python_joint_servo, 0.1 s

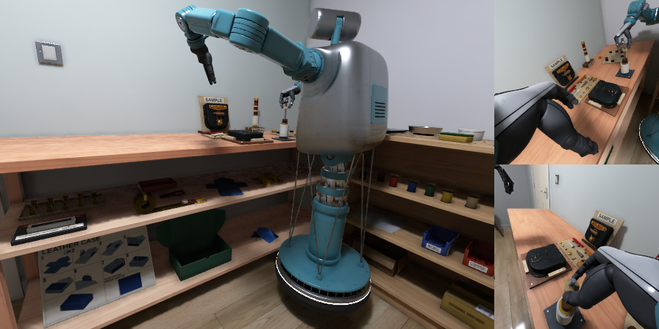R joints 67 51 -49 135 76 -71 58, 386 -79 1017, -26 42 -87, 88 47 -4, 16, tips 15 23 124, 15 63 125, 7 44 64. L joints 73 101 -47 97 133 -84 -27, 356 450 1102, -19 -28 -94, -82 58 0, 81, tips 15 1 124, 21 -95 126, 5 -95 125. Torso joints 266. Base. Camera -459 1005 996, 70 -67 -24, -68 -73 5
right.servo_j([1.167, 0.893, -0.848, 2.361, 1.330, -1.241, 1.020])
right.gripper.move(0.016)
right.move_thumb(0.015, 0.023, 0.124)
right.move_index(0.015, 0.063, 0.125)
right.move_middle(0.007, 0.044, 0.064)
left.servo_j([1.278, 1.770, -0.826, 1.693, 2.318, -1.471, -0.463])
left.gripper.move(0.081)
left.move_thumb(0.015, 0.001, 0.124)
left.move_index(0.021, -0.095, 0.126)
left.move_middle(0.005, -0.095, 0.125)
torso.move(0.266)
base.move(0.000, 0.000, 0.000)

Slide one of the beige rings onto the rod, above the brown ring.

right.servo_j([1.074, 0.921, -0.876, 2.381, 1.230, -1.168, 0.991])
right.gripper.move(0.001)
right.move_thumb(0.015, 0.030, 0.123)
right.move_index(0.016, 0.057, 0.124)
right.move_middle(0.007, 0.045, 0.063)
left.move_index(0.021, -0.096, 0.125)
